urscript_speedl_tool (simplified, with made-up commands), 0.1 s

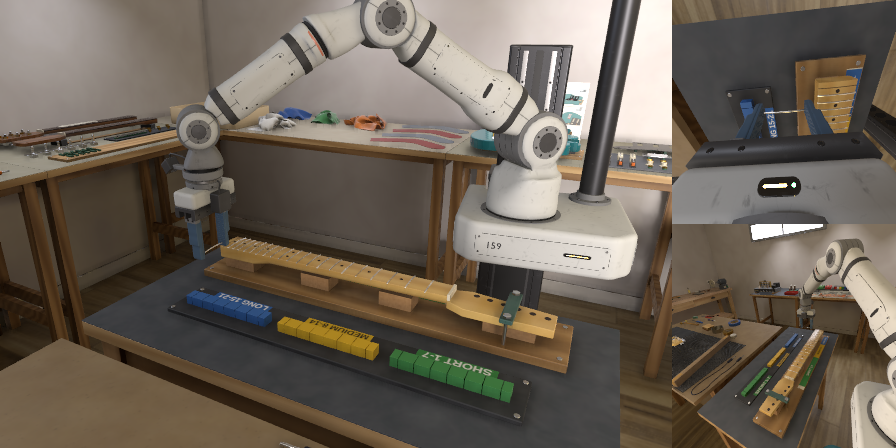R -234 368 869, 1 100 4, 47 -4 88, 57. Base. Camera 456, 0 35 94, 100 0 0

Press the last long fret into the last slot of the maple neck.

speedl(in_tool([0.043, 0.171, 0.007, -0.09, 0.00, 0.00]), a=5)
rq_move(141)
set_base([0.000, 0.000, 0.00])
